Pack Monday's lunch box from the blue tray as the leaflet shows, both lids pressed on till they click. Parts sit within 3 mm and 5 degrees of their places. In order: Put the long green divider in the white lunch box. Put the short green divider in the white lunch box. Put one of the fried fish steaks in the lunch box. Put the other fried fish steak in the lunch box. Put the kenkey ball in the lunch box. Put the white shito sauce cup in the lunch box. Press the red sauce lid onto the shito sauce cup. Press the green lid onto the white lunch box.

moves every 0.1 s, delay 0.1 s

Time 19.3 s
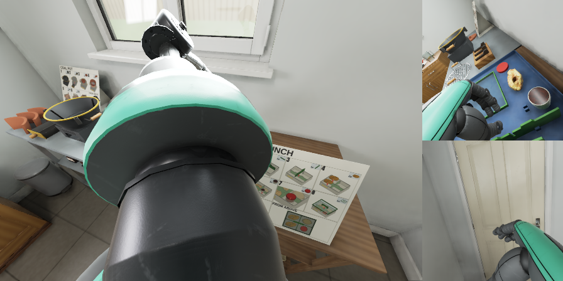C544 R624519214557559556581469450096t515488623i521606624m504606625r487607622l472604602e540492123 L493619412494599509594509468014t515468625i524439625m506439625r490460566l479461560e475516354 E579544

hold
hold
L505506506500501500500
L509512513499502501500
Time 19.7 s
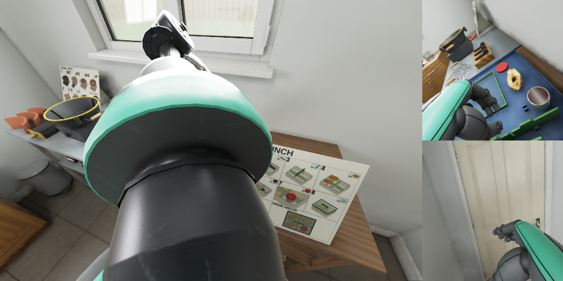C544 R624519214557559556581469450096t515488623i521606624m504606625r487607622l472604602e540492123 L493620412494599510594509468014t515468625i524439625m506439625r490460566l479461560e475517354 E579544

L513521518499503501500
L512525519
L508527513500502500500
L503524507
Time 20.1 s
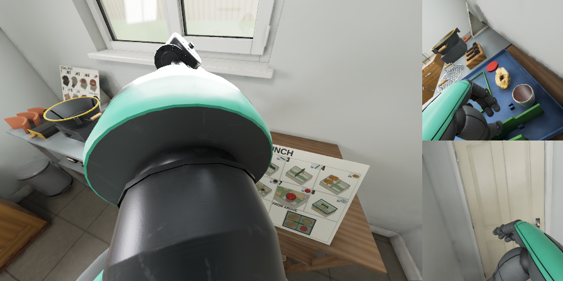C544 R624519214557559556581469450096t515488623i521606624m504606625r487607622l472604602e540492123 L497628419493599508593509465014t515468625i524439625m506439625r490460566l479461560e479527357 E579544

L500521502
L499517500
L499511500
hold
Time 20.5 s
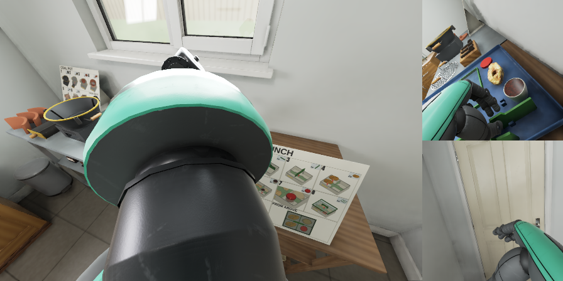C544 R624519214557559556581469450096t515488623i521606624m504606625r487607622l472604602e541492123 L497636420493599508593510464014t515468625i524439625m506439625r490460566l479461560e481535358 E579544

hold
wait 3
Lt500496500i500503500m500503500
Lt500494500i500505500m500505500
Lt500494500i500505500m500505500
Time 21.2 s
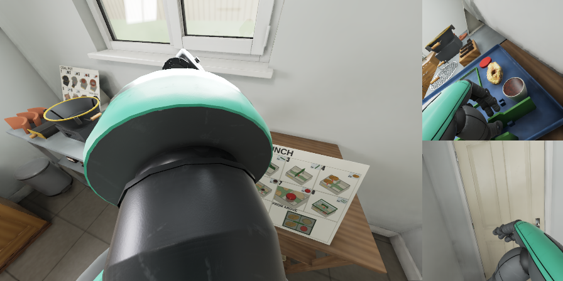C544 R624519214557559556581469450096t515488623i521606624m504606625r487607622l472604602e541492123 L497637420493599509593510464013t515467625i524439625m506439626r490460566l479461560e482535358 E579544

Lt500494500i500505500m500505500
Lt500495500i500505500m500505500
Lt500499500i500506500m500505500
Lt500495498i500502499m500502498
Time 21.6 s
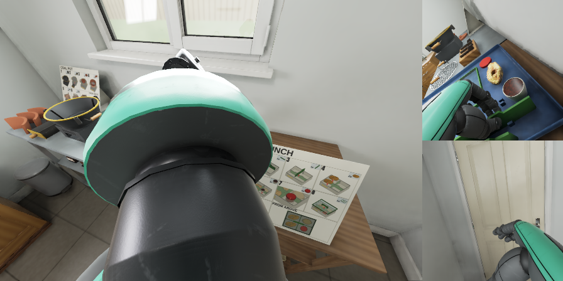C544 R624519214557559556581469450096t515488623i521606624m504606625r487607622l472604602e540492123 L497637420493599509593510464002t515461625i524445626m506445626r490460566l479461560e482535358 E579544

Lt501490496i499502498m500503497r500500498l500500498
Lt501486495i499502498r500500497
Lt501488496i499504498m500504498l501500497
L500498500t501490497r500500497
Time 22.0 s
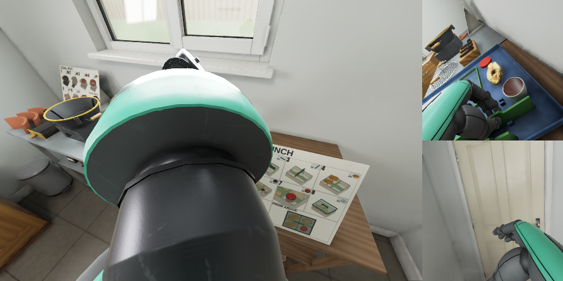C544 R624519214557559556581469450096t515488623i521606624m504606625r487607622l472604602e540491123 L497637420493599509593509464000t515460624i524445625m506445625r490460565l479461558e482535358 E579544

L500490500r500500497l501499498
L500481500r500500497l500500498
L500473500
L500470500r500500497l500500498
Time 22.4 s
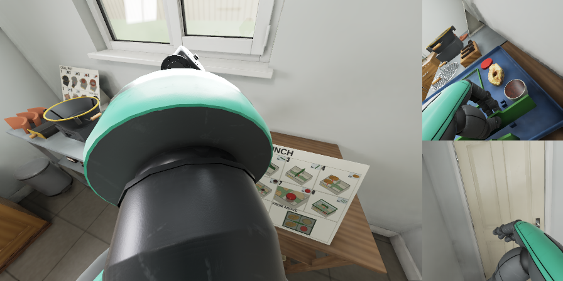C544 R624519214557559556581469450096t515488623i521606624m504606625r487607622l472604602e540491123 L497633420493599509593510464000t515460624i524445625m506445625r490460561l479460556e481533358 E579544

L501468499
L501470499
L500476500r500499498l500499498
L499483500
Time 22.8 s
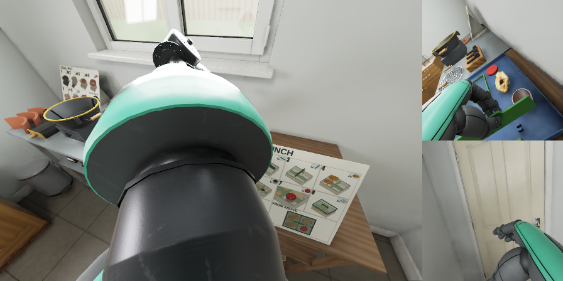C544 R624519214558559556581469450096t515488623i521606624m504606625r487607622l472604602e541491123 L498621420493599509593510464000t515460625i524445625m506445625r491460559l479460554e478524357 E579544

L500490500
L501494500r499499499l500499499
hold
hold
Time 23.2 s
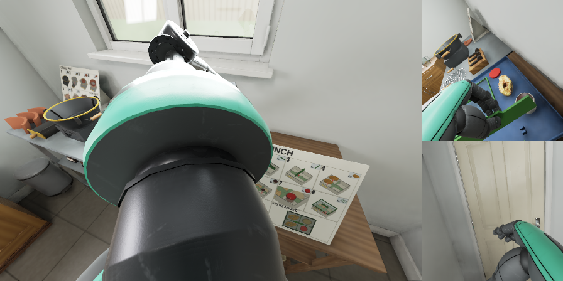C544 R624519214557559556581469450096t515488623i521606624m504606625r487607622l472604602e541491123 L498616420493599509593510464000t515460625i524445625m506445625r490459557l478459552e477521356 E579544

Lr500499499
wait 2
L501498492500497500500
L502496483501493500500
L505494474501488500500
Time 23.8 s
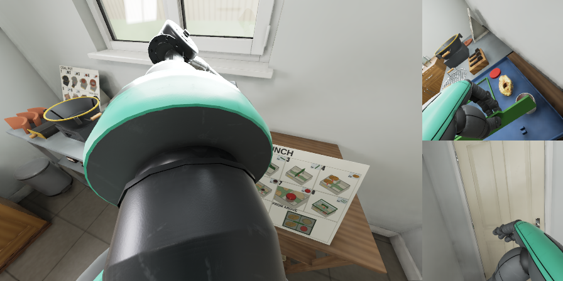C544 R624519214557559556581469450096t515488623i521606624m504606625r487607622l472604602e541491123 L498616419493599509593510465000t515460625i524445625m506445625r490458556l478458551e477521356 E579544

L507494469501485500500
L508496466500482500500
L509499467500481500500e499506501
L510500470500480500500e500510502
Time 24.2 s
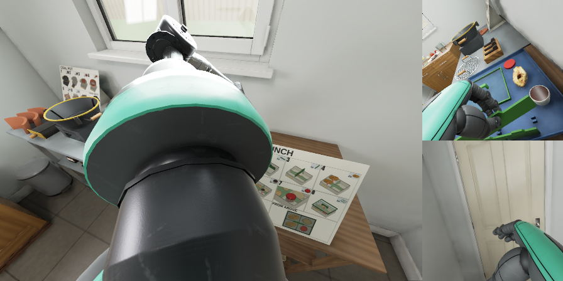C544 R624519214558559556581469450096t515488623i521606624m504606625r487607622l472604602e540491123 L500614407491599509598510484000t515460625i524445625m506445625r490458556l478458551e476519355 E579544

L511501474500480500500
L512500478499480499500
L513500481499480499500
L513500484499480499500
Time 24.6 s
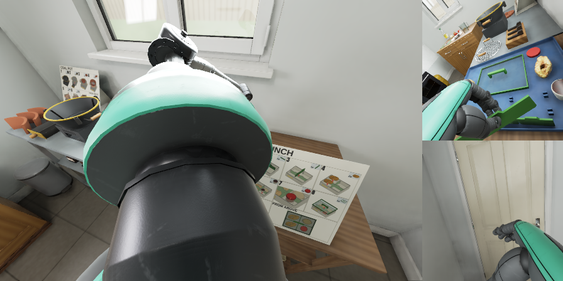C544 R624519214557559556581469450096t515488623i521606624m504606625r487607622l472604602e541491123 L505614397490599507599509511000t515460625i524445625m506445625r490458556l478458551e477523356 E579544

L514500486499480499500
L515500489499480499500
L516500490499480499500
L517500492499480499500
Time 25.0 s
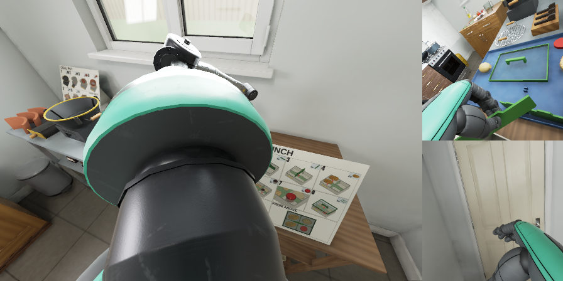C544 R624519214557559556581469450096t515488623i521606624m504606625r487607622l472604602e540492123 L510614391489599504592508538000t515460625i524445625m506445625r490458556l478458551e479528357 E579544

L517500493499480499500
L518500493498480499500
L518500494498481499500
L519500494498481499500
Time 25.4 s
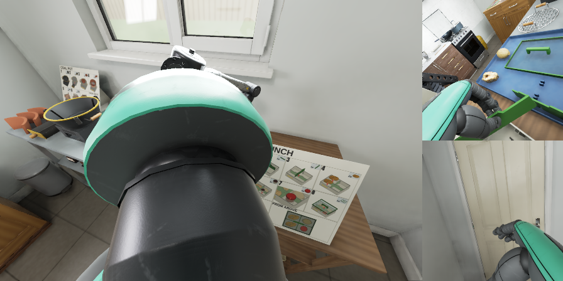C544 R624519214557559556581469450096t515488623i521606624m504606625r487607622l472604602e540492123 L517614387490599499578508562000t515460625i524445625m506445625r490458556l478458551e483534358 E579544

L520501494499480499500
L521502495499480499500
L520504495498481499500
L518507495498483499500
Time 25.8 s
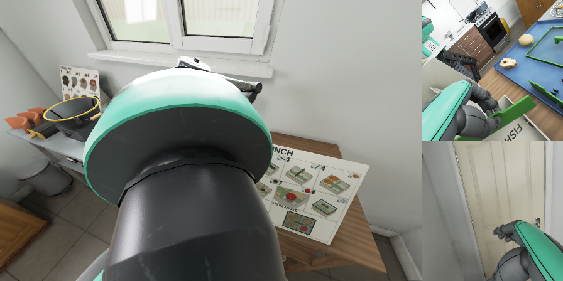C544 R624519214557559556581469450096t515488623i521606624m504606625r487607622l472604602e540492123 L525615385492600495558509581000t515460625i524445625m506445625r490458556l478458551e487540358 E579544

L516508496499486500500
L512507497499490500500
L508505498499493499500
L504502499500496499500
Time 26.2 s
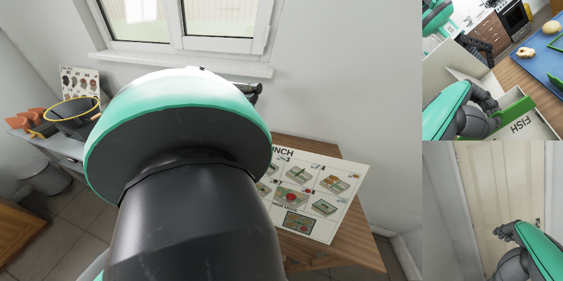C544 R624519214557559556581469450096t515488623i521606624m504606625r487607622l472604602e540491123 L532618383493599491540511591000t515460625i524445625m506445625r490458556l478458551e491545358 E579544

L501501500
L500500500
hold
hold
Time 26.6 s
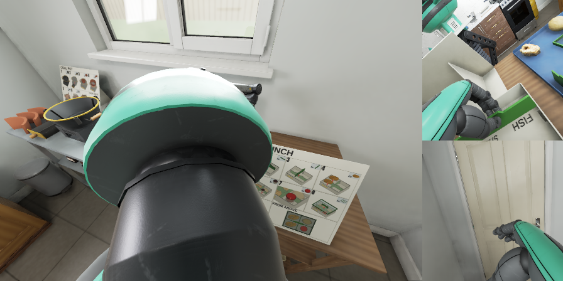C544 R624519214557559556581469450096t515488623i521606624m504606625r487607622l472604602e541492123 L533618383494599491537511592000t515460625i524445625m506445625r490458556l478458551e491545358 E579544

L501504501500499499500
L501508502501498498500
L501510501
L500510500
